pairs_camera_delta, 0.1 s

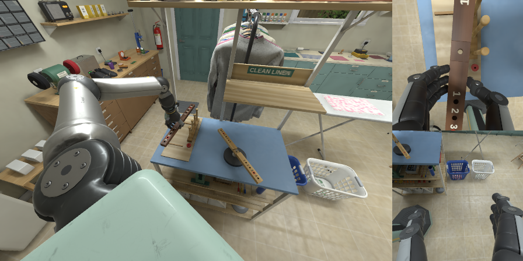R 598 497 120, 22 5 97, 97 7 -23, 126, tips 0 -75 145, 23 74 147, 0 74 147, -23 74 147. L -127 -28 842, 8 54 84, 93 26 -25, 28, tips 0 23 144, 23 -22 147, 0 -22 146, -23 -22 146. Base. Head 42 46. Camera 1614, 0 -70 -72

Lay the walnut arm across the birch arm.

R: position x=+0 y=+0 z=+0 rotation rx=+0.1 ry=+0.0 rz=+0.0 | L: position x=+45 y=+10 z=-25 rotation rx=-0.1 ry=+4.1 rz=+4.3 grip=-15 thumb thumb_x=+0 thumb_y=-30 thumb_z=-15 index index_x=+0 index_y=+17 index_z=-6 middle middle_x=+0 middle_y=+18 middle_z=-6 ring ring_x=+0 ring_y=+17 ring_z=-6 | base forward=+0 left=+0 turn_left=+0.0 | head pan=-0.1 tilt=+0.0
